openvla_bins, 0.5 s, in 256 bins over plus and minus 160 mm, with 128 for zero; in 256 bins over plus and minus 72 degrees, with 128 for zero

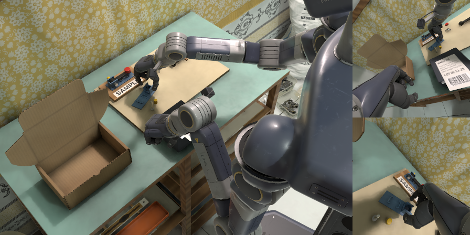R -100 -114 1395, 3 63 77, -87 -36 33, 24, tips 15 20 125, 15 74 125, 6 43 75, -10 40 66, -21 39 60. L -33 67 1123, 3 63 77, 84 40 -36, 10, tips 15 -29 124, 16 -65 126, 6 -43 74, -10 -40 66, -21 -39 60. Base. Camera 1056, -3 -63 -77

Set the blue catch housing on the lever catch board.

127 137 136 128 128 128 64 128 128 128 128 128 128 128 128 128 128 128 128 128 128 128 128 128 128 128 128 128 28 128 128 128 128 128 128 128 128 128 128 128 128 128 128 128 128 128 128
